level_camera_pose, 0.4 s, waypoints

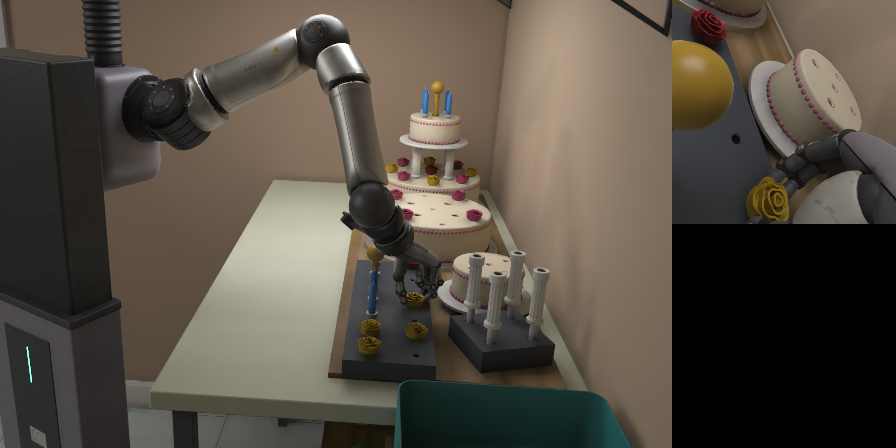R 149 492 1071, 0 100 0, 91 0 41, 25, tips 13 21 104, 20 59 105, 5 58 105, -8 34 51. Base. Camera 547, 1 32 95, 100 -3 0
R537623518500600500591500541025t500500500i500500500m500500500r500500500 B500500500

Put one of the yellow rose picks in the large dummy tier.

R537614519500600500591500542010t501514496i499490498m500493498r500500498
